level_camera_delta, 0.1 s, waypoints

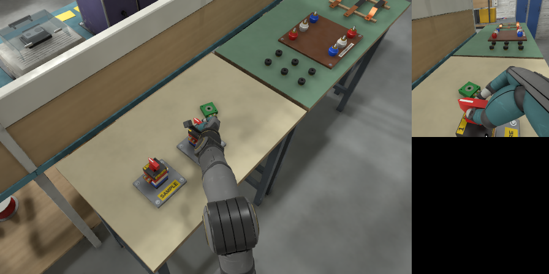R -8 826 636, -53 65 55, 74 3 68, 3, tips 13 28 104, 13 48 106, 6 38 53. Base. Camera 950, 1 82 58, 100 -1 0

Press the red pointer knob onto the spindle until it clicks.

R500509500501499500497t502514495i502486495m500500500 B500501500
